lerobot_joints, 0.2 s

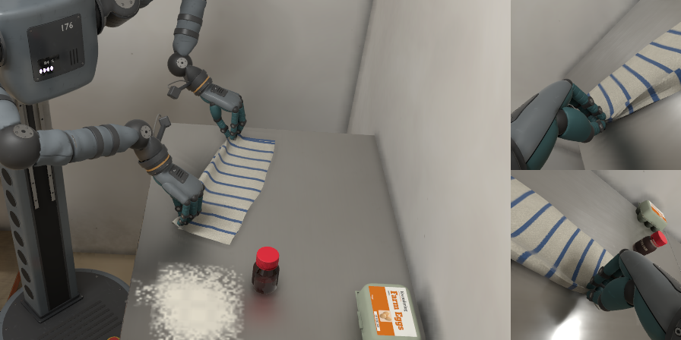R joints 76 10 -105 97 -143 62 -104, 423 95 23, -1 -1 -100, 88 47 -1, 0, tips 14 38 125, 21 50 125, 4 47 126, -12 47 121, -27 49 109. L joints 39 102 -108 136 -32 -60 132, 264 388 22, 23 12 -96, -85 -45 -26, 0, tips 15 -37 125, 22 -50 125, 4 -49 125, -12 -47 122, -28 -49 109. Torso joints 792. Camera 1247 -625 1010, -52 59 -61, 71 70 8
{"right_j1.pos": 75.9, "right_j2.pos": 10.2, "right_j3.pos": -104.8, "right_j4.pos": 96.7, "right_j5.pos": -143.5, "right_j6.pos": 61.5, "right_j7.pos": -103.5, "right_grip.pos": 0, "right_thumb_x.pos": 14.4, "right_thumb_y.pos": 38.1, "right_thumb_z.pos": 124.9, "right_index_x.pos": 20.8, "right_index_y.pos": 49.7, "right_index_z.pos": 125.4, "right_middle_x.pos": 4.1, "right_middle_y.pos": 47.0, "right_middle_z.pos": 125.7, "right_ring_x.pos": -12.5, "right_ring_y.pos": 47.2, "right_ring_z.pos": 121.2, "right_little_x.pos": -27.2, "right_little_y.pos": 49.3, "right_little_z.pos": 109.3, "left_j1.pos": 39.1, "left_j2.pos": 102.3, "left_j3.pos": -108.2, "left_j4.pos": 135.5, "left_j5.pos": -31.7, "left_j6.pos": -60.4, "left_j7.pos": 131.9, "left_grip.pos": 0, "left_thumb_x.pos": 15.1, "left_thumb_y.pos": -36.8, "left_thumb_z.pos": 124.7, "left_index_x.pos": 22.3, "left_index_y.pos": -49.6, "left_index_z.pos": 125.4, "left_middle_x.pos": 4.4, "left_middle_y.pos": -49.3, "left_middle_z.pos": 125.4, "left_ring_x.pos": -12.4, "left_ring_y.pos": -46.5, "left_ring_z.pos": 121.9, "left_little_x.pos": -27.5, "left_little_y.pos": -48.7, "left_little_z.pos": 109.4, "t1.pos": 791.8}

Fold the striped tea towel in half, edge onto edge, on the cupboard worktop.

{"right_j1.pos": 75.9, "right_j2.pos": 10.2, "right_j3.pos": -104.8, "right_j4.pos": 96.7, "right_j5.pos": -143.5, "right_j6.pos": 61.5, "right_j7.pos": -103.5, "right_grip.pos": 0, "right_thumb_x.pos": 16.5, "right_thumb_y.pos": 55.8, "right_thumb_z.pos": 118.7, "right_index_x.pos": 20.3, "right_index_y.pos": 38.7, "right_index_z.pos": 121.1, "right_middle_x.pos": 4.6, "right_middle_y.pos": 42.3, "right_middle_z.pos": 123.3, "right_ring_x.pos": -12.5, "right_ring_y.pos": 47.0, "right_ring_z.pos": 121.1, "right_little_x.pos": -27.0, "right_little_y.pos": 49.8, "right_little_z.pos": 109.3, "left_j1.pos": 39.0, "left_j2.pos": 102.4, "left_j3.pos": -108.5, "left_j4.pos": 135.4, "left_j5.pos": -32.1, "left_j6.pos": -60.4, "left_j7.pos": 132.2, "left_grip.pos": 0, "left_thumb_x.pos": 16.5, "left_thumb_y.pos": -53.1, "left_thumb_z.pos": 119.1, "left_index_x.pos": 20.3, "left_index_y.pos": -39.4, "left_index_z.pos": 121.6, "left_middle_x.pos": 4.7, "left_middle_y.pos": -45.7, "left_middle_z.pos": 123.7, "left_ring_x.pos": -12.4, "left_ring_y.pos": -46.5, "left_ring_z.pos": 121.9, "left_little_x.pos": -27.0, "left_little_y.pos": -49.3, "left_little_z.pos": 109.3, "t1.pos": 791.8}
